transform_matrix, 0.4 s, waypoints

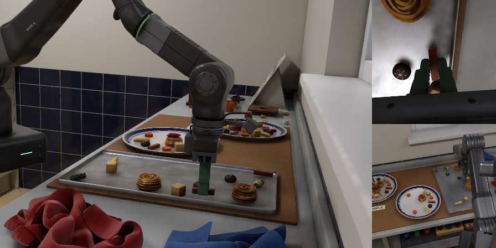R 692 151 37, 0 0 -100, 51 -86 0, 12. Base. Camera 1138 -518 356, -59 78 -22, 79 61 6
matrix: 0.862 0.508 0.000 0.692 0.508 -0.862 0.000 0.151 0.000 0.000 -1.000 0.037; gripper: 0.012
base: 0.000 0.000 0.000

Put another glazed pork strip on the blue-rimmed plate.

matrix: 0.862 0.507 0.001 0.657 0.507 -0.862 0.003 0.198 0.002 -0.003 -1.000 0.073; gripper: 0.011
base: 0.000 0.000 -0.001
